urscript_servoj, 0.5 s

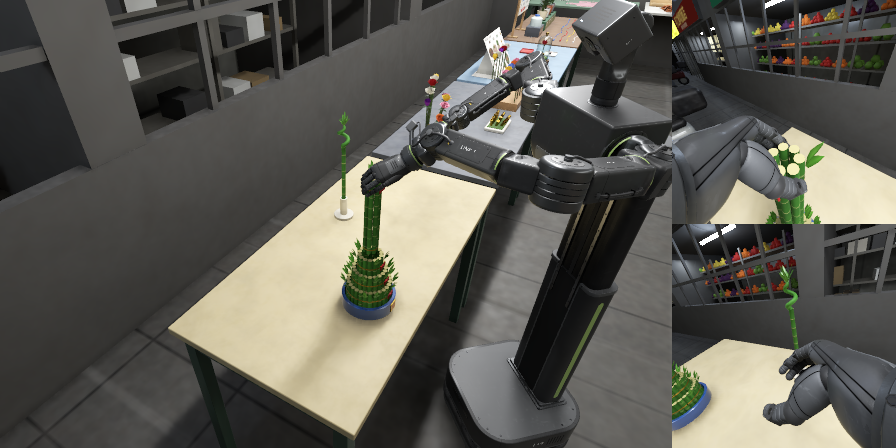R joints 80 123 -116 126 -29 4 163, 334 -425 297, 44 63 -64, 82 -58 -1, 42, tips 13 12 105, 17 66 105, 3 67 105, -11 66 102, -23 69 92. L joints 101 20 -99 90 54 -57 116, 629 -47 447, 21 -55 -81, -95 -32 -4, 38, tips 15 -12 105, 19 -61 107, 3 -63 107, -11 -75 102, -23 -75 92. Torso joints 935. Base. Camera 917 886 1022, -16 -79 -59, -98 21 -1
servoj([1.4044, 2.1533, -2.0254, 2.1911, -0.5079, 0.0733, 2.8491]) # right
rq_move(123) # right
set_thumb([0.013, 0.012, 0.105]) # right
set_index([0.017, 0.066, 0.105]) # right
set_middle([0.003, 0.067, 0.105]) # right
set_ring([-0.011, 0.066, 0.102]) # right
set_little([-0.023, 0.069, 0.092]) # right
servoj([1.7676, 0.3553, -1.7274, 1.5795, 0.9475, -0.9884, 2.0185]) # left
rq_move(136) # left
set_thumb([0.015, -0.012, 0.105]) # left
set_index([0.019, -0.061, 0.107]) # left
set_middle([0.003, -0.063, 0.107]) # left
set_ring([-0.011, -0.075, 0.102]) # left
set_little([-0.023, -0.075, 0.092]) # left
set_torso([0.935])
set_base([0.000, 0.000, 0.0000])

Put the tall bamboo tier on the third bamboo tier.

servoj([1.4052, 2.1544, -2.0262, 2.1914, -0.5081, 0.0738, 2.8487]) # right
rq_move(122) # right
set_thumb([0.013, 0.012, 0.104]) # right
set_middle([0.004, 0.067, 0.106]) # right
set_ring([-0.011, 0.067, 0.102]) # right
servoj([1.7566, 0.3577, -1.7339, 1.5848, 0.9321, -0.9833, 2.0277]) # left
rq_move(182) # left
set_thumb([0.016, -0.028, 0.103]) # left
set_index([0.018, -0.053, 0.106]) # left
set_middle([0.003, -0.055, 0.105]) # left
set_little([-0.023, -0.077, 0.091]) # left
set_base([0.000, 0.000, 0.0004])
